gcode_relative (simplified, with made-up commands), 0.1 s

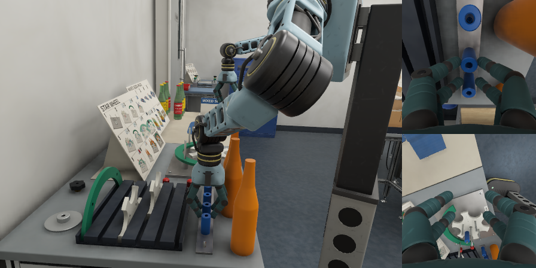R 462 -307 212, -2 -3 -100, -99 -14 3, 46, tips 18 -31 131, 19 31 131, -19 31 130, -19 -31 130. L 221 305 28, 0 0 -100, -89 -46 0, 22, tips 19 19 131, 19 -19 131, -19 -17 130, -19 18 130. Base. Camera -78 879 426, 47 -83 -29, -86 -50 4

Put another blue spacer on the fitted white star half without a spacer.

T1 G91 G1 X0.0 Y0.0 Z0.0 A0.0 B0.0 C0.0 S46.4
T2 G91 G1 X0.0 Y0.0 Z0.0 A0.0 B0.0 C0.0 S25.0
T2 M100 (thumb) 0.0 -5.2 -1.2
T2 M100 (index) 0.0 6.6 -1.7
T2 M100 (middle) 0.0 3.6 -2.0
T2 M100 (ring) 0.0 -3.4 -2.0
